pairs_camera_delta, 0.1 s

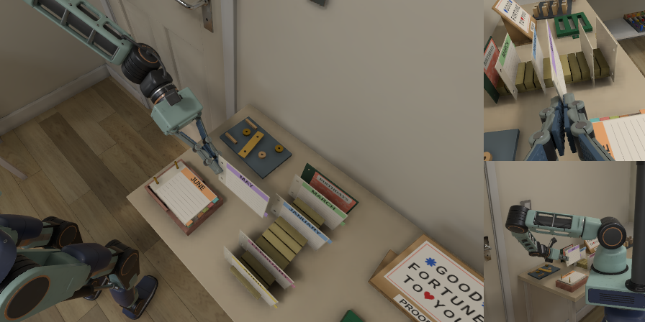R -57 9 629, 59 80 11, -68 57 -46, 2. Base. Camera 676, 2 -52 -86

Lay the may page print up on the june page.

position x=-27 y=-17 z=+5 rotation rx=-6.4 ry=-3.7 rz=+1.5 grip=-2 | base forward=+0 left=+0 turn_left=+0.0
